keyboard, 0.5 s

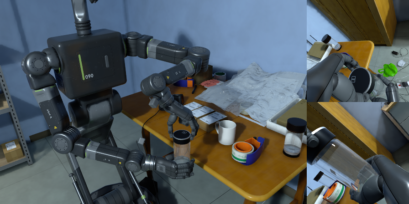R 101 652 834, 91 4 40, 41 0 -91, 22, tips 16 24 122, 21 66 123, 4 57 123, -12 61 120, -27 85 110. L 72 528 822, -2 100 -2, -99 -2 16, 58, tips 16 -9 125, 23 -82 125, 6 -82 125, -10 -43 56, -22 -42 51. Camera 725, -3 42 91, 100 7 0

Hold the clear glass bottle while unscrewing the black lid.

R> x15 L> q24 x15
